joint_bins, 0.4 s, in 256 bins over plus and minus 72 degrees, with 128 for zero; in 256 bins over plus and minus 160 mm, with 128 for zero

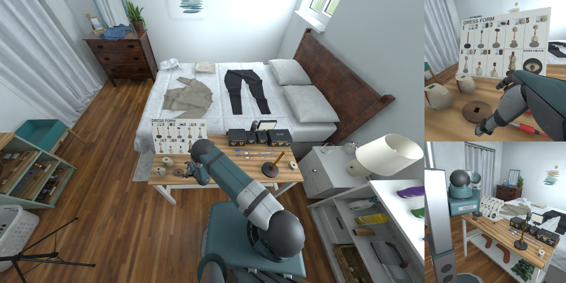R joints -47 85 96 -57 59, 415 435 60, -5 71 -70, 100 7 0, 63, tips 15 -6 124, 15 100 125, 6 44 75. Torso joints 817. Base. Head 7 55. Camera 12 182 1019, 58 7 -81, 12 -99 0

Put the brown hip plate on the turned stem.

123 140 107 137 128 134 128 130 129 128 124 129 128 128 127 128 128 128 128 128 128
